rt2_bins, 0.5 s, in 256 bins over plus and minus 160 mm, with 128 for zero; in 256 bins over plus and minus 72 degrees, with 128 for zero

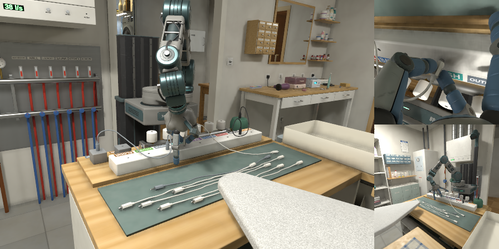R 420 -61 868, -34 41 -85, -77 -63 0, 6, tips 0 -12 156, 99 0 155, 0 12 156, -100 0 155. Base. Camera 1155 -541 1180, -80 53 -28, 54 84 4

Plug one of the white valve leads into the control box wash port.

0 128 128 122 128 128 128 255 128 128 128 127 128 128 128 128 128 130 128 129 128 128 128
